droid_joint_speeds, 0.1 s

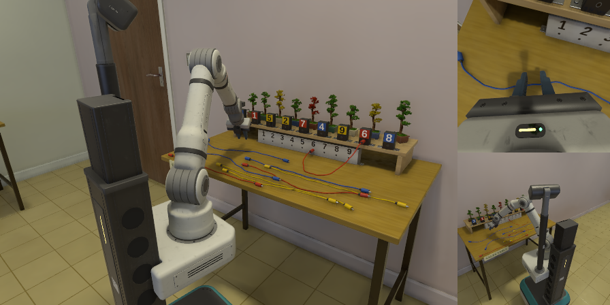R joints -35 28 103 -8 15 9, 602 365 76, 49 30 -82, 53 -85 1, 26. Torso joints 310. Base. Camera -370 -766 568, 57 74 -36, 78 -63 -4

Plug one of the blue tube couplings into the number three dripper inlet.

[-0.39, 0.12, -0.26, -0.24, 0.16, 0.32, 0.76, 0.000, 0.000, 0.000, 0.00]
